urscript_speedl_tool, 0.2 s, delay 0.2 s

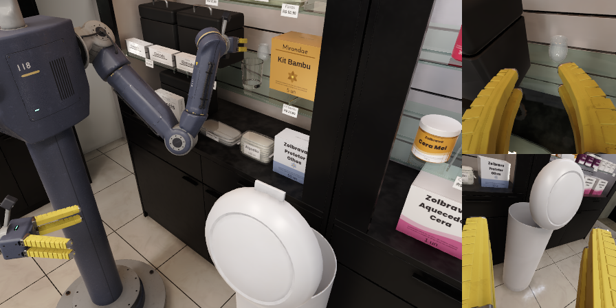R -384 600 581, 97 7 25, 26 -15 -95, 110. L 14 372 1327, 36 26 89, 93 -5 -36, 49. Camera 1586, -1 55 83, 100 2 0

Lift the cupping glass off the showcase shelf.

speedl(in_tool([0.000, 0.000, 0.000, 0.00, 0.00, 0.00]), a=5) # right
rq_move(0) # right
speedl(in_tool([0.023, 0.051, 0.094, 0.17, -0.23, -0.10]), a=5) # left
rq_move(128) # left
